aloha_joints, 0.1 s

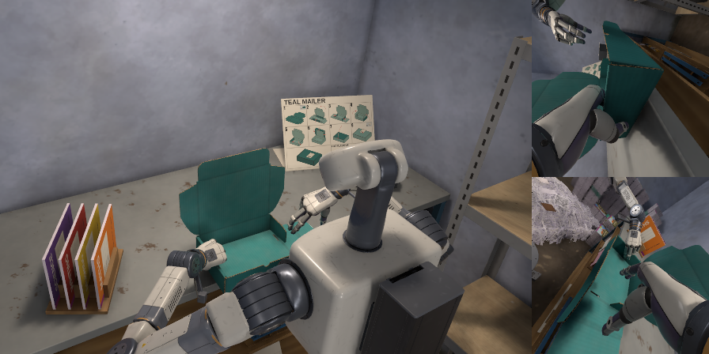R joints 21 46 -9 120 85 -85 -50, 449 -206 969, 22 10 -97, 6 99 11, 96, tips 15 -13 123, 24 106 124, 6 106 126, -10 40 66, -22 39 60. L joints 30 45 -49 110 63 -36 -64, 541 91 869, 66 -16 -73, 8 99 -14, 3, tips 14 -33 123, 23 -50 125, 5 -52 125, -10 -44 56, -22 -42 50. Torso joints 701. Base. Camera -474 625 1923, 69 -49 -54, -53 -84 8
[0.521, 0.782, -0.847, 1.924, 1.105, -0.628, -1.116, 0.03, 0.014, -0.033, 0.123, 0.023, -0.050, 0.125, 0.005, -0.052, 0.125, -0.010, -0.044, 0.056, -0.022, -0.042, 0.050, 0.365, 0.801, -0.165, 2.103, 1.487, -1.487, -0.871, 1.00, 0.015, -0.013, 0.123, 0.024, 0.106, 0.124, 0.006, 0.106, 0.126, -0.010, 0.040, 0.066, -0.022, 0.039, 0.060, 0.701, 0.000, 0.000, 0.000]

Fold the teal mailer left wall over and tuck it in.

[0.517, 0.785, -0.847, 1.924, 1.109, -0.620, -1.121, 0.01, 0.020, -0.070, 0.104, 0.018, -0.030, 0.115, 0.005, -0.034, 0.114, -0.010, -0.043, 0.056, -0.022, -0.042, 0.051, 0.150, 0.901, 0.012, 2.146, 1.590, -1.468, -0.847, 1.00, 0.015, -0.012, 0.123, 0.023, 0.105, 0.125, 0.006, 0.106, 0.126, -0.010, 0.040, 0.066, -0.021, 0.039, 0.060, 0.701, 0.000, 0.000, 0.000]
